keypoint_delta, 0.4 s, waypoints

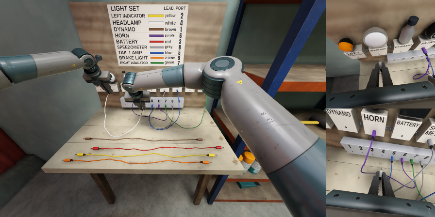R -131 359 606, 1 82 57, 100 0 -2, 10. L -351 271 671, 0 82 57, 100 0 0, 10. Base. Camera 448, 0 51 86, 100 0 0

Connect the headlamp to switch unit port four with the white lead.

R500530555510498501490498502 L500500503490500501511500501 B500500500
